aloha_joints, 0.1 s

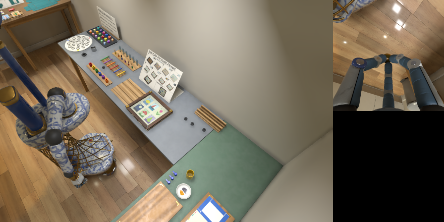R joints 108 84 -5 85 26 13 -54, -106 -405 584, 1 0 -100, 17 -99 0, 9, tips 0 -14 146, 10 5 146, -11 6 146. Torso joints 584. Base. Camera 180 -1164 2186, 33 49 -81, 83 -56 0
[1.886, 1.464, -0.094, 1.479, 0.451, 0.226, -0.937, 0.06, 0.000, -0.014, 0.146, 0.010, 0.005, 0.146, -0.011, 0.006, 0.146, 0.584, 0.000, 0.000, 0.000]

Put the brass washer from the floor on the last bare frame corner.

[1.887, 1.463, -0.093, 1.480, 0.450, 0.226, -0.937, 0.00, 0.000, 0.002, 0.137, -0.011, -0.006, 0.132, 0.009, -0.005, 0.132, 0.584, 0.037, -0.010, 0.002]
